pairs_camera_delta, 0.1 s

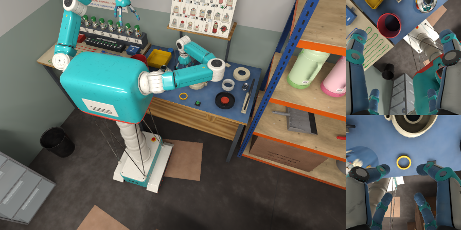R 83 -309 1443, 8 56 83, 28 78 -56, 58, tips 0 -36 123, 35 0 123, 0 35 123, -36 0 123. L -266 -567 1229, 6 57 82, 95 22 -23, 126, tips 0 73 123, 73 0 123, 0 -73 123, -73 0 123. Base. Camera 2019, -6 -56 -82

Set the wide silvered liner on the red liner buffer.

R: position x=-57 y=-20 z=+3 rotation rx=-0.5 ry=-3.9 rz=-5.8 grip=+1 thumb thumb_x=+0 thumb_y=+0 thumb_z=+0 index index_x=+0 index_y=+0 index_z=+0 middle middle_x=+0 middle_y=+0 middle_z=+0 ring ring_x=+0 ring_y=+0 ring_z=+0 | L: position x=+0 y=+0 z=+0
